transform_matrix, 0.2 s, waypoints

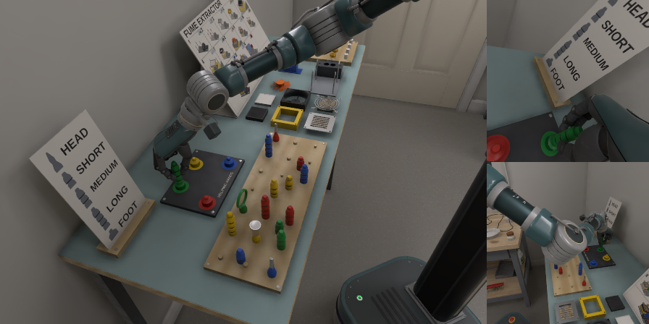R 609 -339 883, 2 -1 -100, 100 -5 2, 9, tips 15 35 124, 23 59 125, 5 59 124, -10 43 56, -22 42 51. Base. Camera 639 293 1487, -22 -69 -69, -93 36 -7
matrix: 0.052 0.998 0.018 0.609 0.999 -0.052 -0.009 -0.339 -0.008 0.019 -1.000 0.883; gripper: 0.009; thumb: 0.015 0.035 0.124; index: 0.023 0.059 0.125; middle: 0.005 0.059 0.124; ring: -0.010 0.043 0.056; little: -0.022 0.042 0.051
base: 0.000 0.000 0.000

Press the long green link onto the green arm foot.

matrix: 0.051 0.999 0.002 0.604 0.999 -0.051 -0.011 -0.340 -0.011 0.003 -1.000 0.868; gripper: 0.000; thumb: 0.019 0.065 0.110; index: 0.021 0.044 0.119; middle: 0.005 0.044 0.117; little: -0.021 0.042 0.051
